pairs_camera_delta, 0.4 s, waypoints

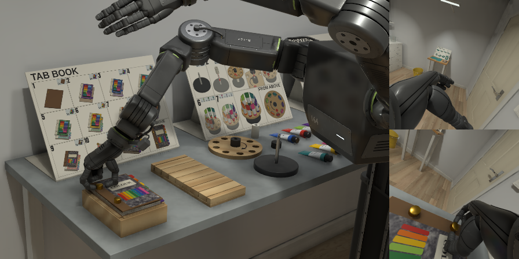R -222 141 1270, -3 93 36, -94 10 -33, 11, tips 13 22 90, 15 55 92, 5 36 55, -8 33 49, -18 34 44. L -141 -206 978, -81 35 47, 38 -31 87, 81, tips 13 10 103, 18 -89 104, 3 -90 105, -11 -90 102, -24 -88 86. Base. Camera 643, 4 -94 -35

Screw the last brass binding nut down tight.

R: position x=-3 y=+0 z=-1 rotation rx=+0.3 ry=-21.8 rz=-7.5 grip=-6 thumb thumb_x=+1 thumb_y=+5 thumb_z=+0 index index_x=+1 index_y=-3 index_z=+0 middle middle_x=+0 middle_y=+0 middle_z=+8 ring ring_x=-1 ring_y=+0 ring_z=+6 little little_x=+0 little_y=-1 little_z=+6 | L: position x=-1 y=+1 z=+0 | base forward=+0 left=+0 turn_left=+0.0
